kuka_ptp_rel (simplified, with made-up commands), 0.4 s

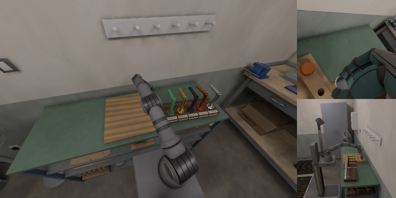R joints -13 62 -15 48 -26 67 93, 643 -35 73, 0 0 -100, 24 -97 0, 19, tips 13 22 104, 17 54 105, 4 52 105. Torso joints 577. Base. Camera 17 139 688, 65 -18 -74, -26 -97 0

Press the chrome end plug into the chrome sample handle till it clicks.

PTP_REL {A1 5.19, A2 -11.07, A3 -2.08, A4 11.28, A5 0.08, A6 -3.41, A7 -5.36}
GRIP(3.2)
SET_thumb({thumb_x 0.8, thumb_y 3.7, thumb_z -0.9})
SET_index({index_x 0.3, index_y -2.8, index_z -0.1})
